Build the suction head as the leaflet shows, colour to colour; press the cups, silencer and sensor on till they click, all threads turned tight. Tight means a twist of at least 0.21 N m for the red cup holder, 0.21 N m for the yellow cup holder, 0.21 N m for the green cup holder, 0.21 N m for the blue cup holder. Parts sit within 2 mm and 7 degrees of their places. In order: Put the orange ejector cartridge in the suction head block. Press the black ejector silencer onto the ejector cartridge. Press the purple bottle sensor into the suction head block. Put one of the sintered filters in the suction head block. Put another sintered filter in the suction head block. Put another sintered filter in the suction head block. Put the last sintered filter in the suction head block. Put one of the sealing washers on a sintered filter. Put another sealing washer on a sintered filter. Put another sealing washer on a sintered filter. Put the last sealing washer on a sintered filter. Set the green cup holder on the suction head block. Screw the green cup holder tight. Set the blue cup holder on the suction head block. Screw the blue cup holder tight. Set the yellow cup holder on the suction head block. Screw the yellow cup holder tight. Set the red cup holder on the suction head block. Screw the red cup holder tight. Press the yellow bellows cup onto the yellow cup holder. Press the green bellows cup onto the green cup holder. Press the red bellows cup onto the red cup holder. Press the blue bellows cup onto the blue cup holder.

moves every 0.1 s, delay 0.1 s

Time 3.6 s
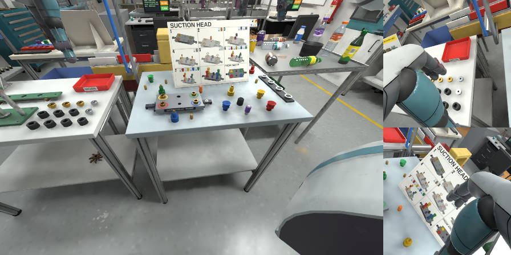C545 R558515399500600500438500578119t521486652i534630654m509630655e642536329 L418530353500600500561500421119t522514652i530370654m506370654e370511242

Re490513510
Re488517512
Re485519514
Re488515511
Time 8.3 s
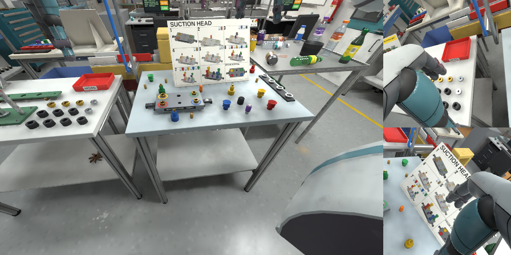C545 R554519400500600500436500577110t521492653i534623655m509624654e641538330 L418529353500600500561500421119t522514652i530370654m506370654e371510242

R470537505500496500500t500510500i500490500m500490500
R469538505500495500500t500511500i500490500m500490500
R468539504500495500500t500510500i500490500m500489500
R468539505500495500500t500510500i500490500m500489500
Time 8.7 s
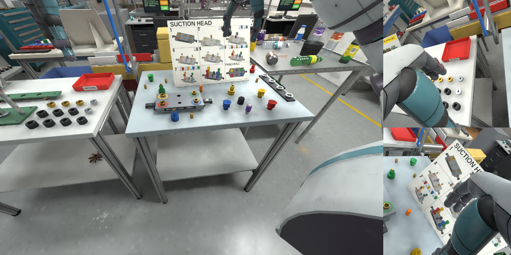C545 R542534402501600500431501573084t522505653i534610655m509610654e638544332 L418529353500600500561500421119t522514652i530370654m506370654e371510242

R467540505500495501500t500511500i500489500m500489500
R466542505500495501500t500510500i500489500m500489500
R467541505500495501500t500509500i500489500m500489500
R467540505501495500500t500509500i500489500m500489500
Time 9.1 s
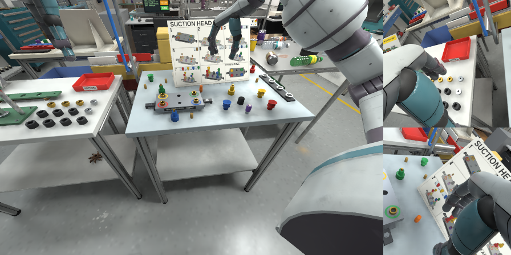C545 R529550403500600499427501568058t522517653i534596655m509596655e632554337 L418529353500600500561500421119t522514652i530370654m506370654e371510242

R469539505501496500500t500509500i500489500m500489500
R471538504500496500500t500509500i500489500m500489500
R475534504500496500500t500510500i500494500m500495500
R480530503500496501500t500510500i500495500m500495500
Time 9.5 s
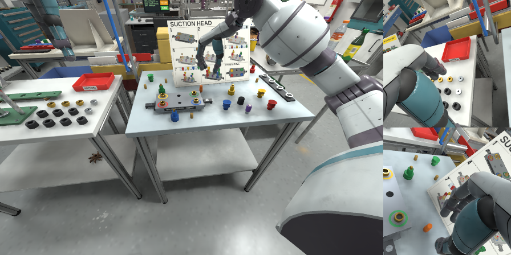C545 R517565405500600499423501563035t522528654i534583655m509584655e625564340 L418529353500600500561500421119t522514652i530370654m506370654e371510242

R487523502t500506499i499495499m500496499
R493516501t500500499i500498500m500499500
R497508500501500500500t500501500m500499500
Rt500507499i500497499m500497499
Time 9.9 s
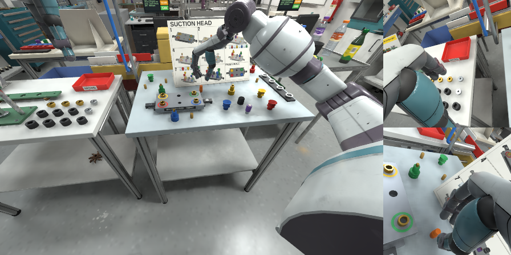C545 R513572406500600500421500562027t522533653i534580655m509581654e623568340 L418529353500600500561500421119t522514652i530370654m506370654e371510242

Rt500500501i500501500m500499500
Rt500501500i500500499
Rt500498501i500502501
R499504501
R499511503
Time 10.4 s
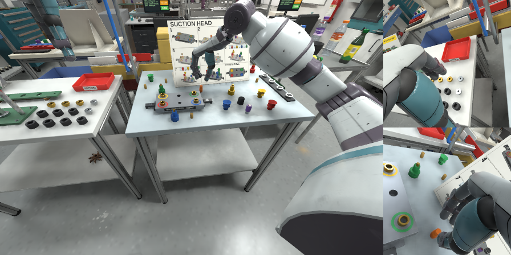C545 R513572406500600500421500562024t522535653i534580655m509580654e623568340 L418529353500600500561500421119t522514652i530370654m506370654e371510242

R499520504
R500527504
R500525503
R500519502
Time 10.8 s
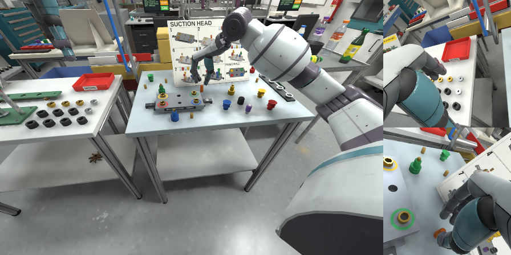C545 R513581407500600500421500562025t522535654i534581655m509580654e624570338 L418529353500600500561500421119t522514652i530370654m506370654e371510242

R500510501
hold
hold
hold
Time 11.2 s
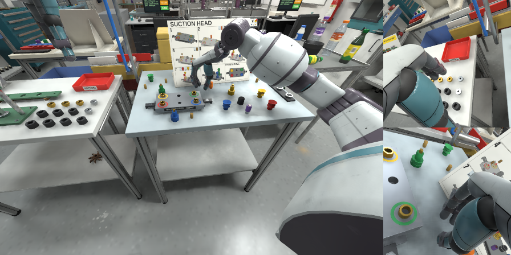C545 R513584408500600500421500562025t522535654i534581655m509580654e625571338 L418529353500600500561500421119t522514652i530370654m506370654e371510242

hold
R500499500
R500493500500499500500
R501487501500498500500
R507484505500494500500
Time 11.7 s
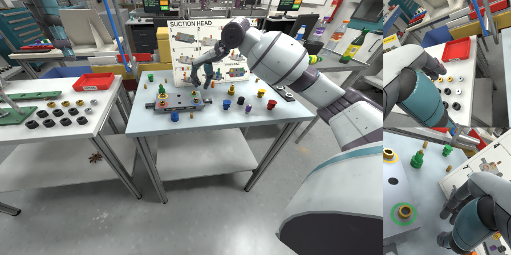C545 R513582408500600500421500561025t522535654i534581655m509580654e624570338 L418529353500600500561500421119t522514652i530370654m506370654e371510242

R515486509500490500500
R522488514499487500500
R526491516499486500500
R524494516500486500500
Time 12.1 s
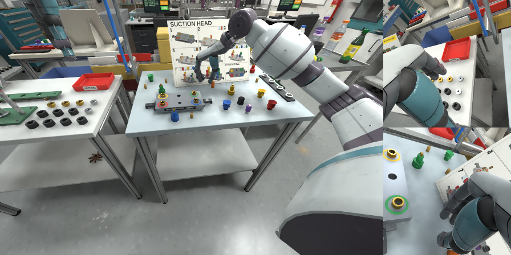C545 R521577413500600500412500547025t522535654i534581655m509580654e625567338 L418529353500600500561500421119t522514652i530370654m506370654e371510242

R521498514500488500500
R514502509500492500500
R509505506500496499500
hold
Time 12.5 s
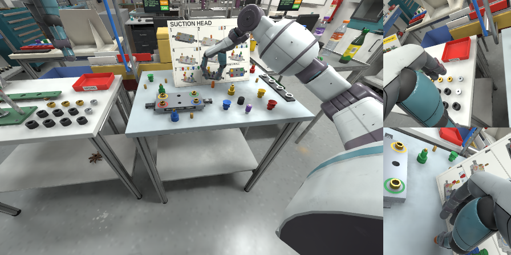C545 R527577417500600500407500536025t522535654i534581655m509580654e626567338 L418529353500600500561500421119t522514652i530370654m506370654e371510242

R501502501
R500500500500500500500
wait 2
R503503502
R505507503
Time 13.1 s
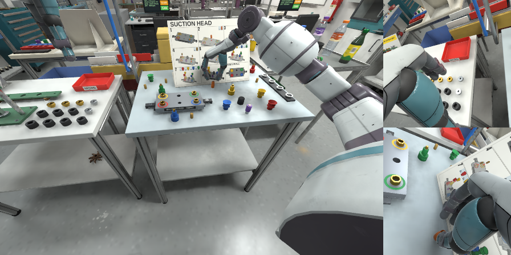C545 R527578417500600500406500535025t522535654i534581655m509580654e626567338 L418529353500600500561500421119t522514652i530370654m506370654e371510242

R505512503
R503515502
R501514501
R500510501
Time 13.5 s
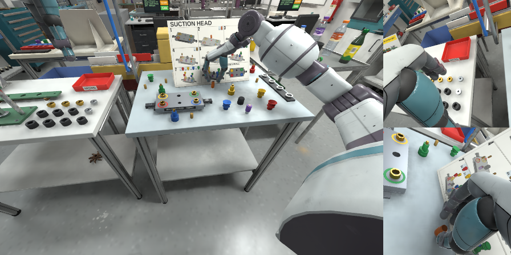C545 R529583418500600500406500535025t522535654i534581655m509580654e627568337 L418529353500600500561500421119t522514652i530370654m506370654e371510242

R500504500
hold
hold
hold
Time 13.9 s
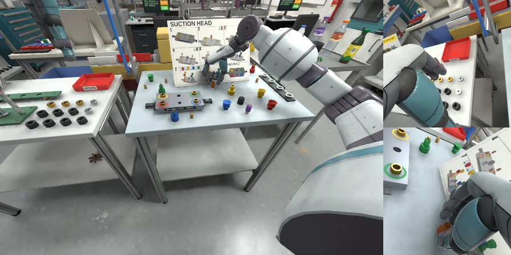C545 R529584418500600500406500535025t522535654i534581655m509580654e628568336 L418529353500600500561500421119t522514652i530370654m506370654e371510242

Rt500505499i500495499m500497500
Rt500507499i500493499m500495500
Rt500506500i500494500
Rt500504500i500496500m500495500
Rt500503500i500496500m500495500
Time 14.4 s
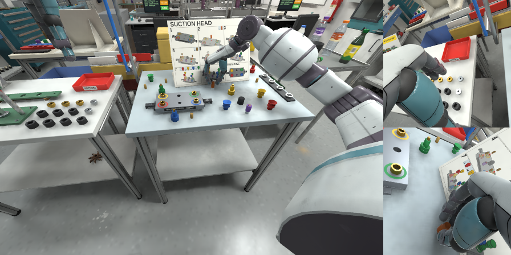C545 R529584418500600500406500535013t522541653i534574655m509576654e628568336 L418529353500600500561500421119t522514652i530370654m506370654e371510242

Rt500504500i500495500m500495500
Rt500504500i500495500m500495500
Rt500499500i500495500m500495500
Rt500502499i500499499m500499499
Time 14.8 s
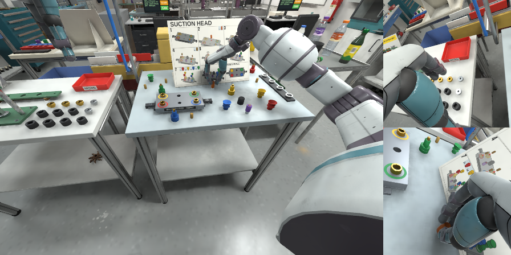C545 R529584418500600500406500535006t522544654i534570655m509571655e628568336 L418529353500600500561500421119t522514652i530370654m506370654e371510242

Rt500507498i499499499m500499499
R500496500
R500488500i499498499m500498499
R498481499500503500500i500497499m500497498
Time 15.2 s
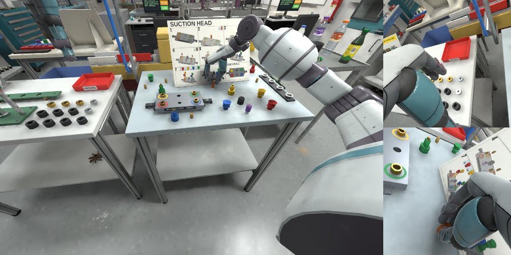C545 R529583418500600500406500535005t522545653i533570655m509571655e627568337 L418529353500600500561500421119t522514652i530370654m506370654e371510242

R496480497500508500500
R491483493500513500500
R486488489500516500500
R482492487500518500500
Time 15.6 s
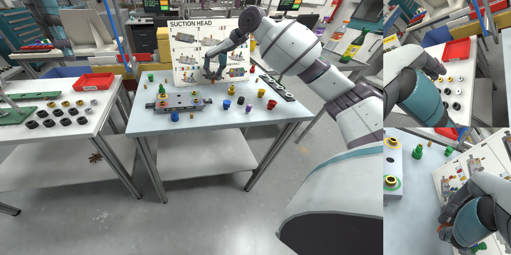C545 R527576416500600500412500547005t522545653i534569654m509571654e628565337 L418529353500600500561500421119t522514652i530370654m506370654e371510242

R481495487500519500500
R481496486500519501500
R481498485500519500500
R481498485501519500500
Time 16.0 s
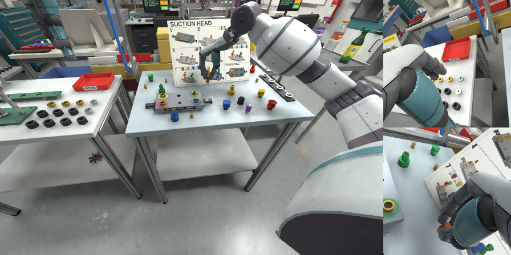C545 R519574411500600499427500568005t522545653i534569654m509571654e627565338 L418529353500600500561500421119t522514652i530370654m506370654e371510242

R481499486501519500500
R481498486500519500500
R481498486500519500500
R480498485500519500500
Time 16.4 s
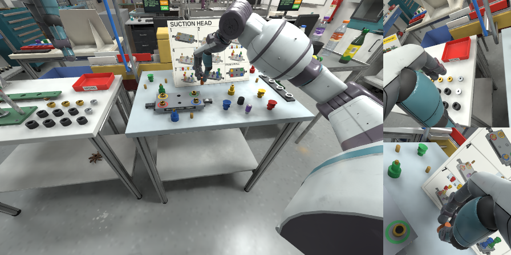C545 R512573405500600500448500585005t522545653i534569654m509571654e620569342 L418529353500600500561500421119t522514652i530370654m506370654e371510242

R480499485500519499500
R480498485500518499500
R480498486500518499500
R480498486500519500500e467506515
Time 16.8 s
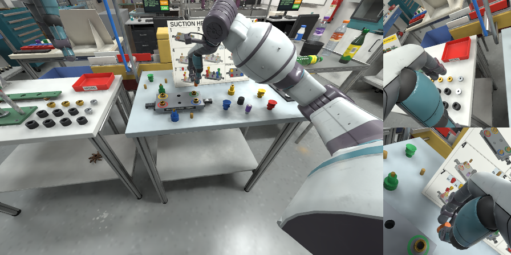C545 R504573399500600500471500596005t522545653i534569654m509571654e608574348 L418529353500600500561500421119t522514652i530370654m506370654e371510242

R480499485500519499500e469499516
R481499485500519499500e471492516
R481499486500519499500e474484516
R481498487500517500500e482468516
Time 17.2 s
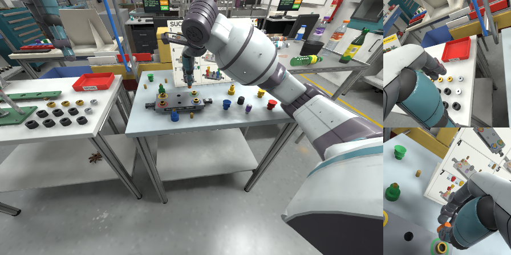C545 R497572394499600500498500600005t522545653i534569654m509571654e597571354 L418529353500600500561500421119t522514652i530370654m506370654e371510242

R484499489500515499500t501506498e492457515
R488500490500513499500e495451513
R488501491499512500500e495452511
R488501491499512501500e492454509
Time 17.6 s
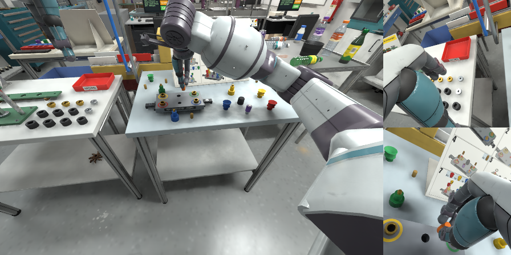C545 R490572389501600501519499598005t522545653i534569654m509571654e593553359 L418529353500600500561500421119t522514652i530370654m506370654e371511242

R490503492499511501500e490462507
R492505493500508500500e491475505
R496505496500504500500e494489502
R498502499e498496500
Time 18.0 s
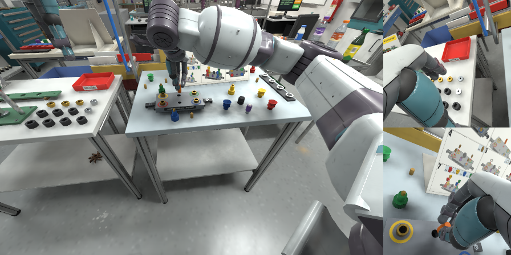C545 R487573386500600500532500595005t522545653i534569654m509571654e590542361 L418528353500600500561500421119t522514652i530370654m506370654e371510242

hold
hold
hold
hold
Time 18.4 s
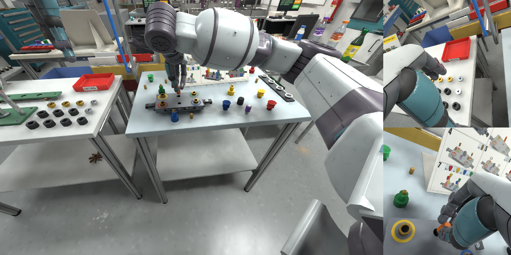C545 R486575386500600500532500595005t522545653i534569654m509571654e590543361 L418529353500600500561500421119t522514652i530370654m506370654e371511242

hold
R499504500
R499508500e500496500
R499510500e501493500
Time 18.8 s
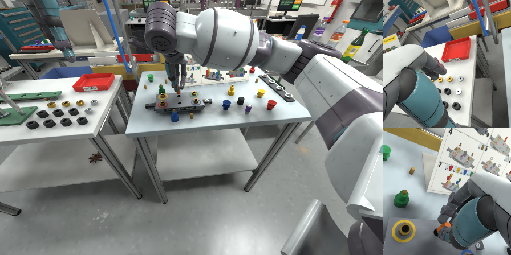C545 R486576386500600500532500595005t522545653i534569654m509571654e590543361 L418529353500600500561500421119t522514652i530370654m506370654e371511242

R500508500e501492500
R500508499e503495499
R500509500e503495499
R500508500e503494499
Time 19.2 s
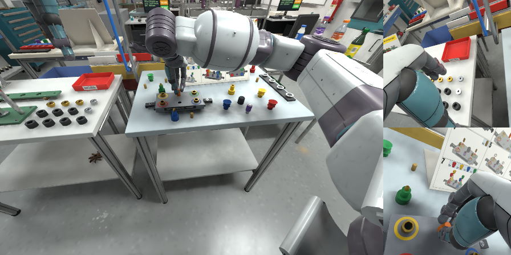C545 R486579386500600500532500595005t522545653i534569654m509571654e591540361 L418529353500600500561500421119t522514652i530370654m506370654e371510242

R500509500e500496500
R500505500e500497500
hold
hold
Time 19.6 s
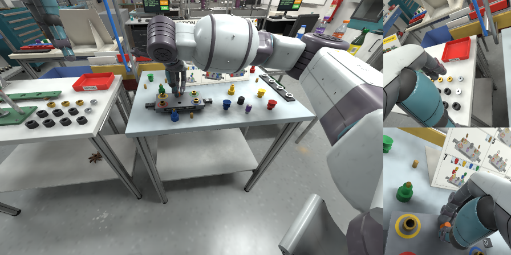C545 R486581386500600500532500595005t522545653i534569654m509571654e592538361 L418528353500600500561500421119t522514652i530370654m506370654e371510242

hold
hold
Rt501503500i499499500m500498500
Rt499500500i500499500m500499500
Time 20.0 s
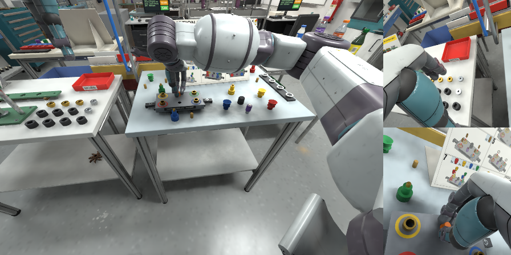C545 R486581386500600500532500595005t522545653i534569654m509571654e592538361 L418528353500600500561500421119t522514652i530370654m506370654e371510242

Rt500499500i500501500m500501500
hold
Rt500499500i500502500m500502500
Rt500499500i500502500
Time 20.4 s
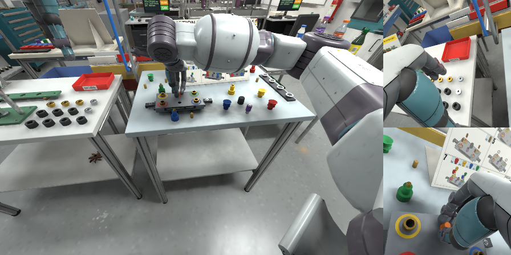C545 R486581386500600500532500595007t522544653i534571655m509572654e592538361 L418528353500600500561500421119t522514652i530370654m506370654e371510242

Rt500495500i500506500m500506500
Rt500492500i500510500m500509500
Rt500489500i500512500m500511500
Rt500488500i500512500m500511500
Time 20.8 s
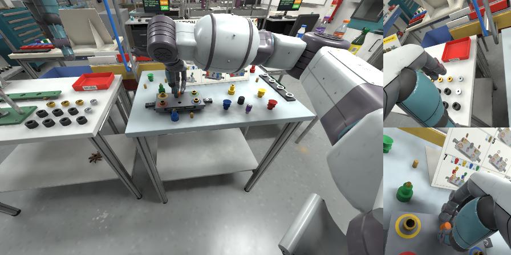C545 R486581386500600500532500595021t522538653i534578655m509579654e592538361 L418528353500600500561500421119t522514652i530370654m506370654e371510242

hold
hold
hold
hold
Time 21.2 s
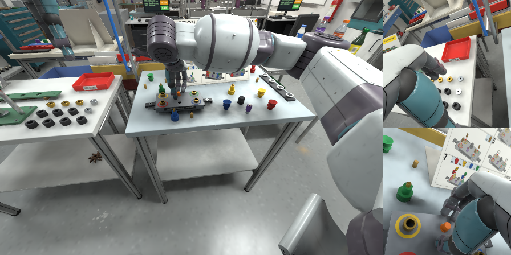C545 R486581386500600500532500595040t522528653i534588655m509588654e592538361 L418528353500600500561500421119t522514652i530370654m506370654e371510242

R500496500
R500489500
R506482500500498500500
R516480499500493500500
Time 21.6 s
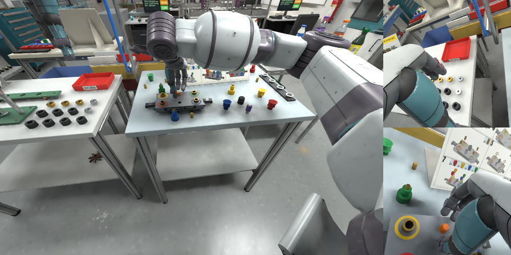C545 R487577386500600500531500595040t522528653i534588655m509588654e592537361 L418528353500600500561500421119t522514652i530370654m506370654e371510242

R530484498500488500500
R540491498500484500500
R547498498499483500500
R548501498499482500500e566496463
